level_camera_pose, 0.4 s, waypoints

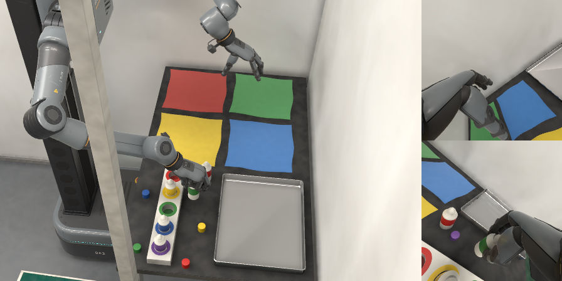R -24 1373 1056, 0 100 -1, 100 0 -9, 30, tips 17 22 123, 26 69 125, 6 69 124, -13 42 56. L 132 1148 1365, 0 100 0, -100 0 8, 96, tips 17 13 122, 29 -106 123, 6 -107 125, -18 -107 121. Base. Camera 1492, 2 74 68, 100 -2 0
R494843514500600499600500491030t500500500i500500500m500500500r500500500 L533787591500600500400500508096t500500500i500500500m500500500r500500500 B500500500

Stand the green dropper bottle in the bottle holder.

R474844507500600500600500491016t501513497i499492498m500493498
